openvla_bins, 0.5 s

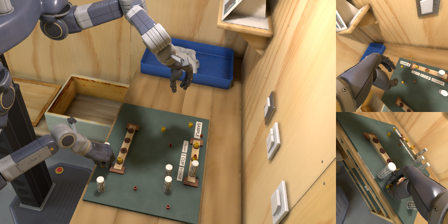R -256 197 1132, -10 70 71, 95 -14 27, 9, tips 15 34 124, 24 57 125, 7 60 125, -10 40 63, -21 39 57. L 40 -88 1028, -10 76 64, -75 37 -55, 28, tips 15 -25 124, 24 -68 125, 6 -69 125, -10 -40 66, -22 -39 60. Base. Camera 996, 10 -70 -71

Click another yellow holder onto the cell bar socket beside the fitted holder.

136 91 95 131 110 110 0 128 128 128 128 127 128 127 127 128 128 128 124 128 129 125 128 128 128 128 128 128 75 128 128 128 128 128 128 128 128 128 128 128 128 128 128 128 128 128 128
